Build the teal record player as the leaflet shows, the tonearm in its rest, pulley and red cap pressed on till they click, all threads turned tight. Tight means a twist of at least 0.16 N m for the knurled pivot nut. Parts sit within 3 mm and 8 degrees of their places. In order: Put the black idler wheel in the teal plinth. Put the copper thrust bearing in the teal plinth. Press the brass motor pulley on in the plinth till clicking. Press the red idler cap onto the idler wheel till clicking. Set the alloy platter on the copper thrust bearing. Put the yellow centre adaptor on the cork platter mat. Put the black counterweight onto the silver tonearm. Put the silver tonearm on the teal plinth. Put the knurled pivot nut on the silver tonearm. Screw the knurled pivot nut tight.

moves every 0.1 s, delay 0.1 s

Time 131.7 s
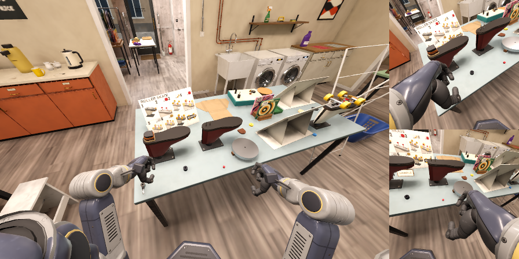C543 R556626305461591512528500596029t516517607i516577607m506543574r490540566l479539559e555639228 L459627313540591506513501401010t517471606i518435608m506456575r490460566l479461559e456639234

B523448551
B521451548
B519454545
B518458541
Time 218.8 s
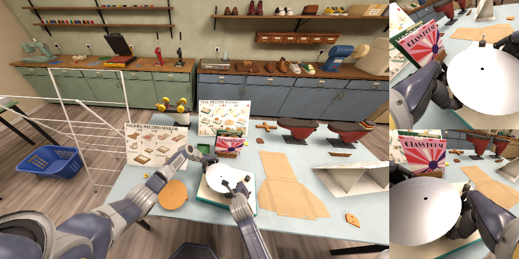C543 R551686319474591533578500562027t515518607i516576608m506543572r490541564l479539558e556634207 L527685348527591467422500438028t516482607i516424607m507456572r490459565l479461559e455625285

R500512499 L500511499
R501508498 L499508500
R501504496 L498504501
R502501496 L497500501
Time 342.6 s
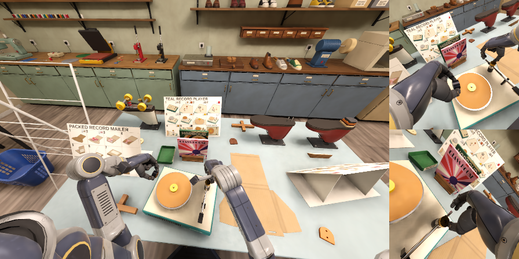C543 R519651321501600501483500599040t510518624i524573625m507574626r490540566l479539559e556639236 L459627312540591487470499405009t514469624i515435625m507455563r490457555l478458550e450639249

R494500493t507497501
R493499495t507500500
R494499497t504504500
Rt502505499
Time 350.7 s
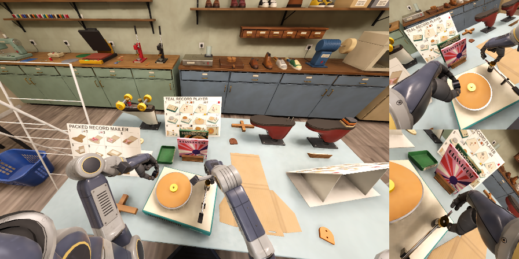C543 R519652321501600501483500599045t511513625i524573625m507574626r490540566l479539559e556639235 L459627312540591487470499405009t514469624i515435625m507455563r490457555l478458550e450639249

R495500494t503503500
R495500496t500509500
R495499497t499510499
R497499498t500511499
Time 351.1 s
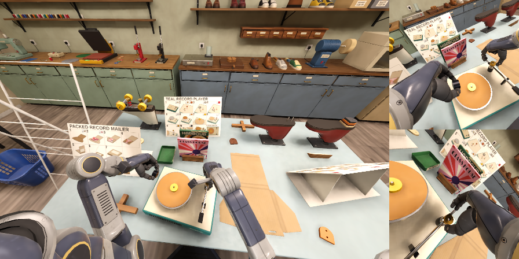C543 R517652319501600500483500599046t514512625i524573625m507574626r490540566l479539559e556639235 L460627312540591487470499405009t514469624i515435625m507455563r490457555l478458550e450639250

Rt502511499
Rt502511499
Rt502512499
R499499501t503512498
R496499501t503513498
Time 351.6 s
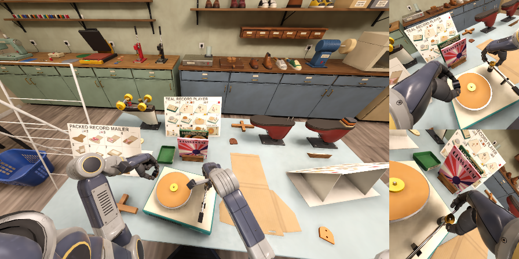C543 R516652319501600500483500599043t513515625i524573625m507574626r490540566l479539559e556639235 L459627312540591487470500405009t514469624i515435625m507455563r490457555l478458550e450639250

R493499502t503514498
R492498505t504514498
R492498507t504515498
R495499509t503516498
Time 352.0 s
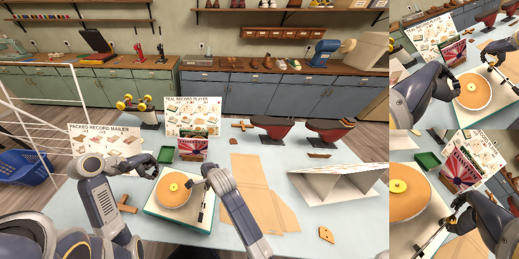C543 R514652320501600500483500599043t516516625i524573625m507574626r490540566l479539559e556639238 L459627312540591487470500405009t514469624i515435625m507455563r490457555l478458550e450639250

R499499511t500516498
R503499511t497511498
R505499508t495505499
R506499505t497494501
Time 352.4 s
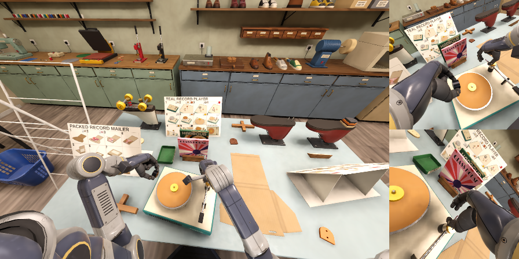C543 R513652323501600500483500599027t518532623i524573625m507574626r490540566l479539559e555639240 L460627312540591487470499405009t514469624i515435625m507455563r490457555l478458550e450639249

R507499503t498490502
R509500501t499490502
R510500498t499490501
R509501494t498489501
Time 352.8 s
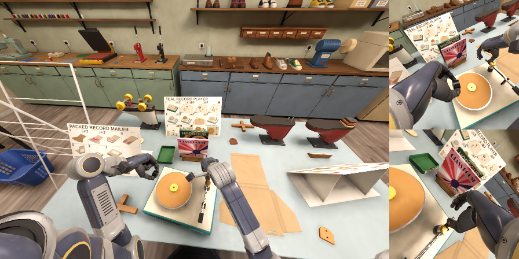C543 R516652325501600501483499599030t517528624i524573625m507574626r490540566l479539559e556639240 L460627312540591487470499405009t514469624i515435625m507455563r490457555l478458550e450639249

R507501490t497488501
R505501488t497486502
R502501487t498483502
R498501487t501482502
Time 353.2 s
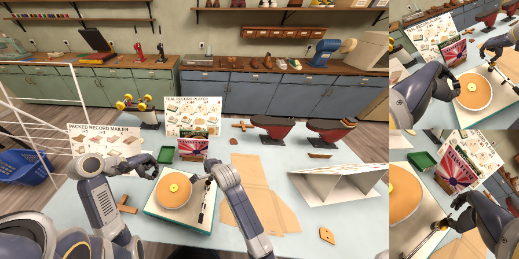C543 R519652322501600501484499599032t512526623i524573625m507574626r490540566l479539559e556639236 L459627312540591487470499405009t514469624i515435625m507455563r490457555l478458550e450638249

R494501489t503486501
R492500492t505493500
R494500494t502504500
R498500490t501509500
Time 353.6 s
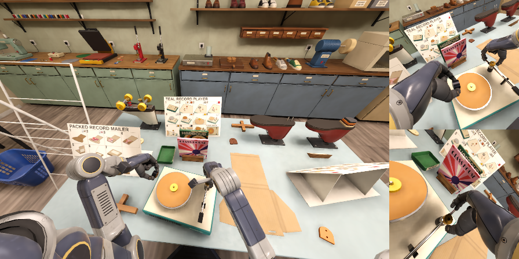C543 R517652319501600501483499599048t514510625i524573625m507574626r490540566l479539559e557639235 L460627312540591487470500405009t514469624i515435625m507455563r490457555l478458550e450639250

R501500485500498500500t500505500i500498500m500498500
R502500488499485500500t500507500
R501500495499471501500t500504499m500497499
R501499500499465501500t501510498i499496499m499496498r500500498l500500499
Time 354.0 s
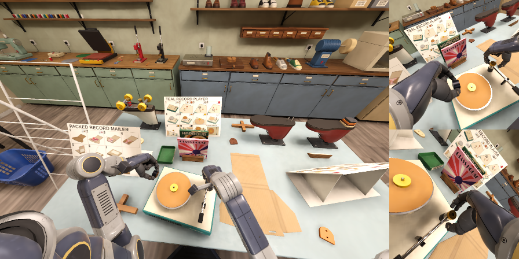C543 R517652315501600500468501595038t515518625i524572625m507572626r490540566l479539559e557639231 L460627312540591487470500405009t514469624i515435625m507455563r490457555l478458550e450639250

R501499500500464500500t500502500i500501500m499500500r499500500l500500501
R501499500500463500500i500501500m500502501r500500501l500500501
R501500499500463500500r500500501l500500501
R500499499500464500500
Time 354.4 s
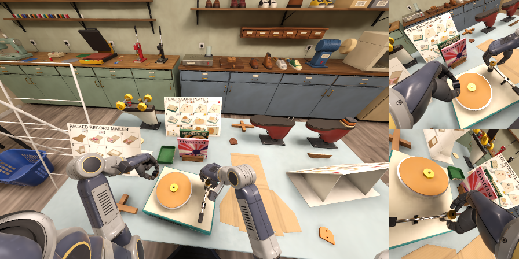C543 R517652315501600500423501564034t515522625i524572625m506572625r490540566l479539560e556639238 L460627312540591487470499405009t514469624i515435625m507455563r490457555l478458550e450639249

R500499499500464500500
R501500499500463501500
R501500499500464501500
R500499499500464500500
